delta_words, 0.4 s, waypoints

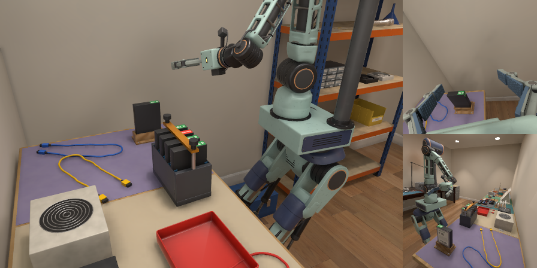R -38 258 1086, -62 29 73, 77 5 63, 138. Base. Camera 569, 1 44 90, 100 -1 0

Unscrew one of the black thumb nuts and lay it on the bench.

R right 3 down 11 away 2 tipnear 14 cw 12 tipleft 11 close 40 B500500500
